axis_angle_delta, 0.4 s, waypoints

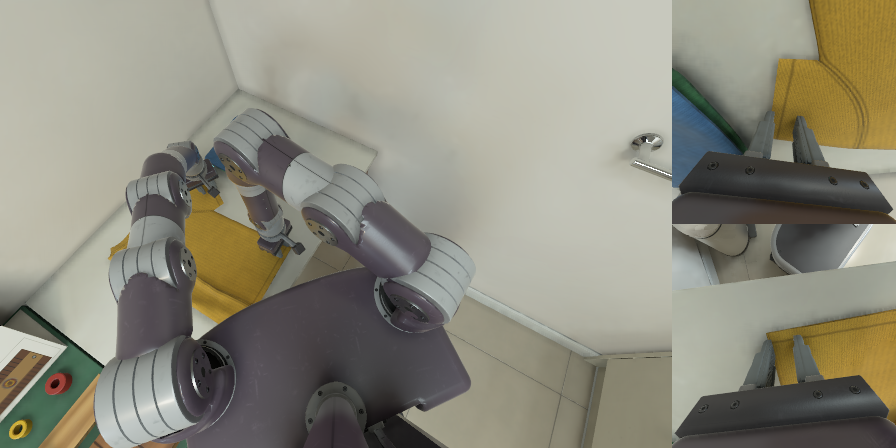R 363 8 14, -1 0 -100, -67 74 0, 28. L 654 166 18, 22 4 -98, -18 98 0, 28. Base. Camera 0 -22 872, 40 -16 -90, -37 -93 0

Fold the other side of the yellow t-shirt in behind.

right position: -0.1 0.0 -0.2
left position: 0.0 0.0 -0.4
base: 0.0 0.0 0.0
